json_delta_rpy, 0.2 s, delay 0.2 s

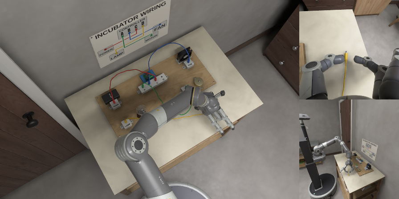R 387 -520 53, -34 -53 -78, -91 39 13, 25, tips 0 -26 158, 30 125 157, 0 23 160, -30 124 157. Base. Camera 225 46 1453, 28 -20 -94, -60 -80 0

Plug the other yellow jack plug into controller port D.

{"arm": {"position": {"x": 0.3, "y": -0.2, "z": -14.8}, "rotation": {"roll": 0.0, "pitch": 0.0, "yaw": 0.5}}}
